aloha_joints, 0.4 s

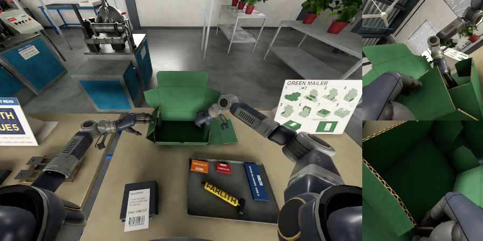R joints 39 67 -86 74 86 -63 -64, 545 -125 798, 21 -14 -97, 0 99 -14, 0, tips 15 36 125, 20 48 125, 4 48 123, -12 50 120, -27 48 108. L joints 73 52 -86 75 137 -68 -94, 484 188 870, 22 -69 -69, -21 66 -72, 96, tips 15 12 123, 21 -106 124, 4 -104 126, -13 -107 121, -28 -101 104. Torso joints 520. Base. Head 0 50. Camera 107 2 1377, 64 0 -77, 0 -100 0
[1.271, 0.900, -1.508, 1.309, 2.394, -1.194, -1.644, 1.00, 0.015, 0.012, 0.123, 0.021, -0.106, 0.124, 0.004, -0.104, 0.126, -0.013, -0.107, 0.121, -0.028, -0.101, 0.104, 0.674, 1.171, -1.499, 1.299, 1.505, -1.101, -1.124, 0.00, 0.015, 0.036, 0.125, 0.020, 0.048, 0.125, 0.004, 0.048, 0.123, -0.012, 0.050, 0.120, -0.027, 0.048, 0.108, 0.520, 0.000, 0.000, 0.000, 0.001, 0.872]

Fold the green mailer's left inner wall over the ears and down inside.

[1.239, 0.904, -1.493, 1.288, 2.395, -1.185, -1.642, 1.00, 0.015, 0.012, 0.123, 0.021, -0.105, 0.125, 0.004, -0.107, 0.126, -0.013, -0.106, 0.122, -0.028, -0.104, 0.103, 0.667, 1.156, -1.513, 1.269, 1.499, -1.098, -1.147, 0.00, 0.019, 0.071, 0.109, 0.019, 0.030, 0.117, 0.004, 0.045, 0.121, -0.012, 0.050, 0.120, -0.026, 0.048, 0.109, 0.519, 0.000, 0.000, 0.000, 0.002, 0.871]
